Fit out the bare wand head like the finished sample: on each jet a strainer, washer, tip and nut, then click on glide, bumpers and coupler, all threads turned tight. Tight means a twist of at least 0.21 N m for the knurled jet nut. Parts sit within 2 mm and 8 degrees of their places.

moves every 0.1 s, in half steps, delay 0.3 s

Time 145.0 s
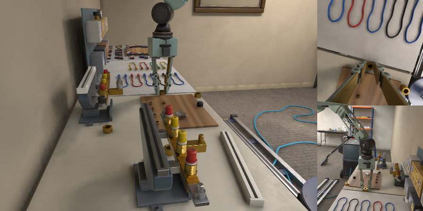C523 R511585507500600500596500528030e600426487

R500430443500480498500
R502438415500472498500
R500452398500468498500
R502466390500466498500
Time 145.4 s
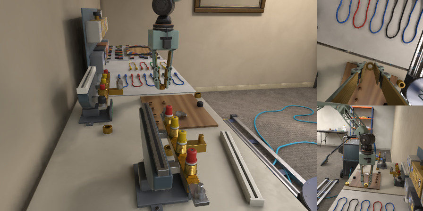C523 R511575503499600500595501532030e602419485

R502472388498464498500
R502472388498462498500
R502472390498460498500
R502474390498460498500
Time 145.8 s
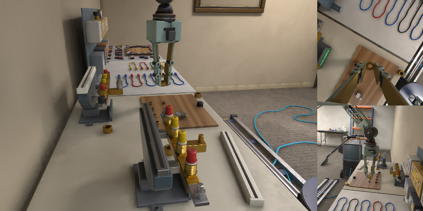C523 R511566482499600501585500553030e604410472

R500476389496458499500
R500474387496458499500
R502474388498458500500
R502474388498458500500
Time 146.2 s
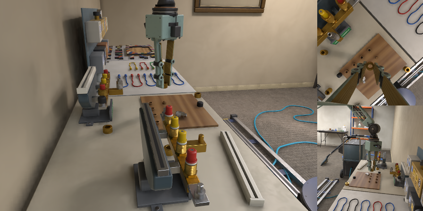C523 R512560459500600501566499575030e606405457

R502474388498458500500
R502474388498458500500
R500474387498460500500
R502474390498462500500
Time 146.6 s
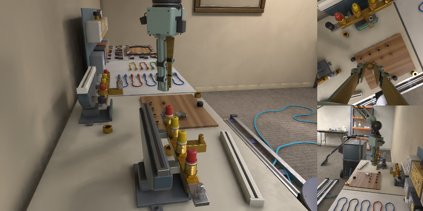C523 R512555435500600501539499592030e608402444

R502474390498464500500
R502474388498466500500
R502476388498468500500
R500480398498474500500
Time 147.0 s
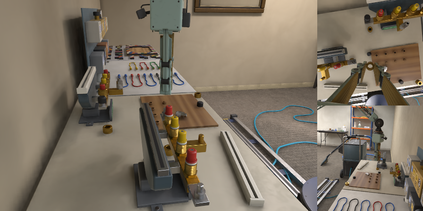C523 R512549412500600501511499599030e610401430

R501484412498480500500
R502492437496488499500
R501496457496492501500
R499500477
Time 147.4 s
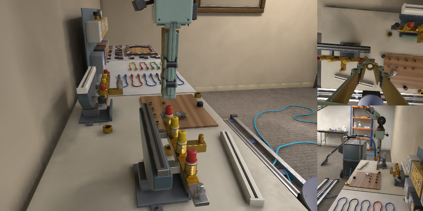C523 R512544390500600501490499599030e612402417

R499504487
hold
R500506498
hold
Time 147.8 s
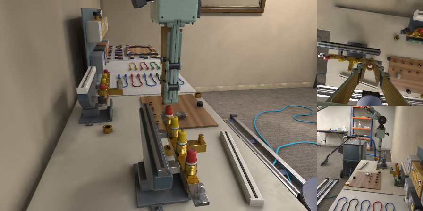C523 R512544382500600500485500599030e612404412

hold
hold
hold
R502502500
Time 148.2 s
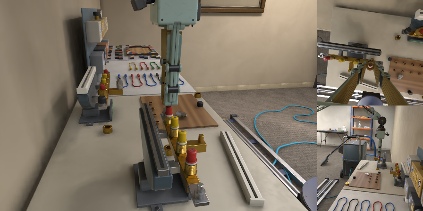C523 R512545381500600500485500599030e612404411

R504506501
R502508500
R500510500
R500510500
R500510500
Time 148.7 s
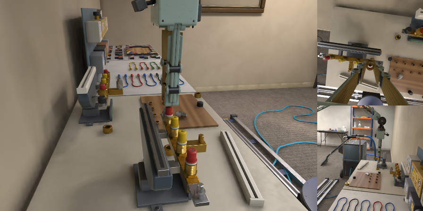C523 R513546381500600500485500599030e612404411

R500514500
R500520500
R500526500
R500526500
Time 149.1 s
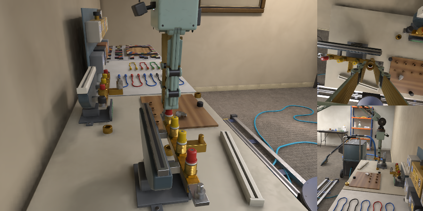C523 R513548381500600500485500599030e611405411

R500524500
R500518500
R500508500
hold
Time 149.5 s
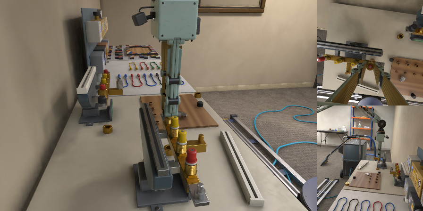C523 R513553381500600500485500599030e610408411

hold
R500506500500534500500
R500506498500568500500
R500506498500584500500
R500506498500586500500
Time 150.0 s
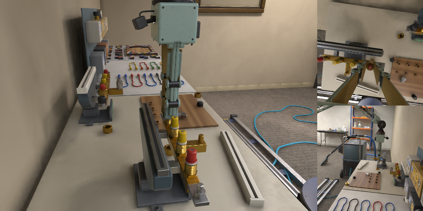C523 R513554381500600500485500599030e610409411

R500506498500586500500
R500506498500586500500
R500506500500586498500
R500506500498584498500
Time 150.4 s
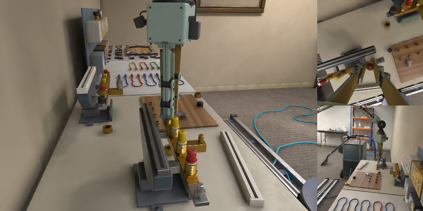C523 R513554381500600500538500593030e610409410

R500506498500584500500
R500506498500586500500
R500506498500586500500
R500506500498586500500
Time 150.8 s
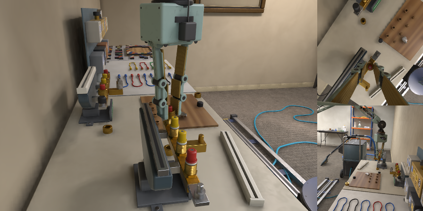C523 R513554381500600500584500554030e610409410

R500506498500584500500
R500506500500584500500
R500506498500586500500
R500506500498586500500
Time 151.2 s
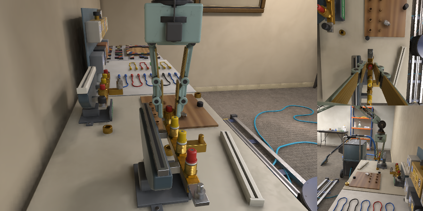C523 R513554381500600500600500495030e610409410

R500506500500582500500
R500506500500572500500
R500504498500556500500
R500504498500530500500
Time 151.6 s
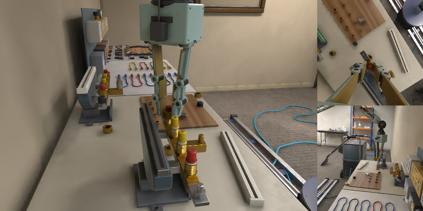C523 R512554381500600500579500439030e609409410

R500504498500510500500
hold
hold
R500506500500500500510
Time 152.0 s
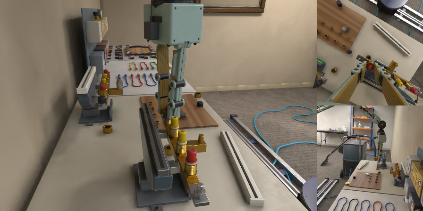C523 R512554381500600500549500413030e609409410

R500506500500500500509
hold
hold
R500498498500490500500
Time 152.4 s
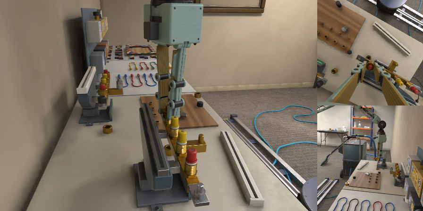C523 R512554381500600500549500413030e609409410

R500498498500460500500
R500500500500432500500
R502498500500418500500
R500500500500416500500
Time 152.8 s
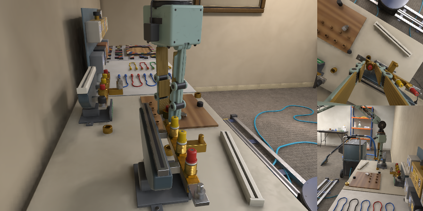C523 R512555381500600500554500416039e609410410

R500500500500416500500
R500500500498418500500
R502500500498418500500
R500500500500416500500
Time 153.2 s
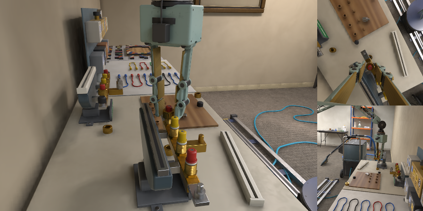C523 R513555381500600500591500460039e609410410

R500500500500416500500
R500500500500416500500
R500500500500418500500
R500500500500418500500
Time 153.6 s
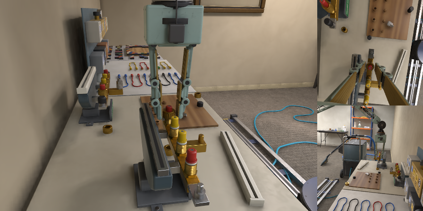C523 R513555381500600500598500519039e609409410

R500500500500416500500
R500500502500416500500
R500500500500416500500
R500500500500416500500
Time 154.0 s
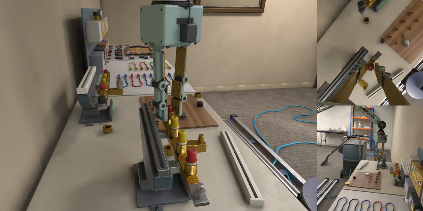C523 R513555381500600500570500572039e609410410

R500500500500418500500
R500500500500418500500
R500500500500418500500
R500500500500416500500
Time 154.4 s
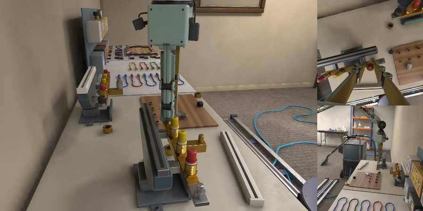C523 R513555381500600500515500599039e609410410

R500500500500416500500
R500500500500416500500
R500500500500418500500
R500500500500418500500
